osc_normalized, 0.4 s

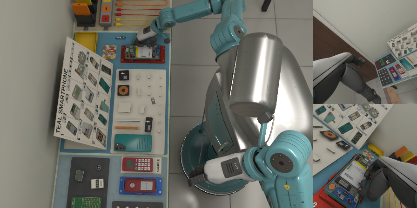R 304 -511 848, 5 11 -99, 96 -27 1, 4, tips 17 33 105, 18 61 106, 7 43 74. L 254 200 1483, 0 0 -100, -100 0 0, 96, tips 15 12 123, 21 -106 124, 4 -106 125. Base. Camera 387 269 2296, -4 -32 -95, -97 24 -4

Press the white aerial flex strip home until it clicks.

[-0.001, 0.002, 0.059, 0.000, 0.000, 0.000, 0.88, 0.002, -0.003, 0.008, -0.003, 0.009, 0.010, 0.000, 0.000, 0.000, 0.000, 0.000, 0.000, 0.000, 0.000, 0.000, -1.00, 0.000, 0.000, 0.000, 0.000, 0.000, 0.000, 0.000, 0.000, 0.000, 0.000, 0.000, 0.000]
